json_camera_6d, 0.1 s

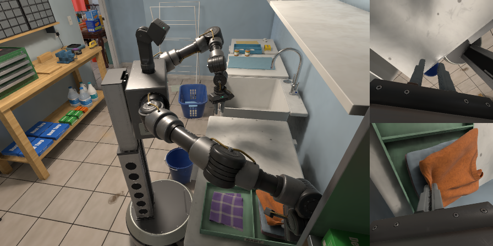R 369 373 803, 13 45 88, 13 -89 44, 4. L 200 -69 1276, 5 81 58, -92 26 -29, 28. Base. Camera 1713, -4 -81 -58
{"right": {"position": [0.369, 0.373, 0.803], "rotation": [-0.982, -0.059, 0.179, 0.133, -0.889, 0.437], "gripper": 0.004}, "left": {"position": [0.200, -0.069, 1.276], "rotation": [0.387, 0.522, -0.760, -0.921, 0.263, -0.287], "gripper": 0.028}, "base": [0.000, 0.000, 0.000]}

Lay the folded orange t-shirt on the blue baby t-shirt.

{"right": {"position": [0.368, 0.380, 0.802], "rotation": [-0.982, -0.058, 0.179, 0.136, -0.877, 0.462], "gripper": 0.000}, "left": {"position": [0.200, -0.069, 1.276], "rotation": [0.387, 0.522, -0.760, -0.921, 0.263, -0.288], "gripper": 0.028}, "base": [0.000, 0.000, 0.000]}
